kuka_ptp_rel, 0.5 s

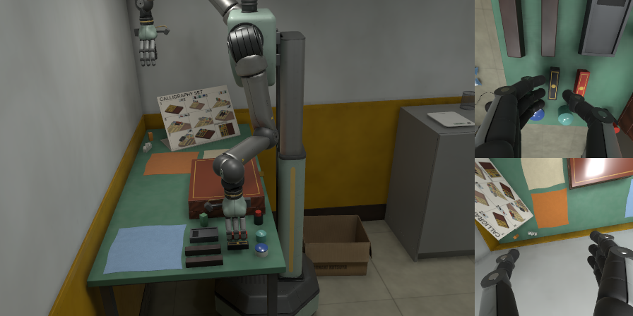R joints 141 23 -122 106 -69 42 79, 487 -122 522, -1 0 -100, 3 100 0, 115, tips 0 -68 145, 23 65 147, 0 65 147, -23 65 147. L joints -14 -4 58 106 56 -101 -19, 124 551 63, -1 0 -100, 6 -100 0, 27, tips 0 23 145, 23 -22 147, 0 -21 146, -23 -22 147. Torso joints 910. Base. Camera 79 1654 858, 2 -91 -42, -100 -1 -4

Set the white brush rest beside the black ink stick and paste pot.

R: PTP_REL {A1 -9.10, A2 4.81, A3 -5.05, A4 0.21, A5 3.52, A6 -11.49, A7 -1.12}
R: GRIP(92.0)
R: SET_thumb({thumb_x 0.0, thumb_y 7.6, thumb_z -0.6})
R: SET_index({index_x 0.0, index_y -7.1, index_z -0.9})
R: SET_middle({middle_x 0.0, middle_y -7.1, middle_z -0.9})
R: SET_ring({ring_x 0.0, ring_y -7.1, ring_z -0.9})
L: PTP_REL {A1 -5.66, A2 6.05, A3 -15.91, A4 7.82, A5 -2.31, A6 -6.58, A7 13.48}
L: GRIP(27.1)
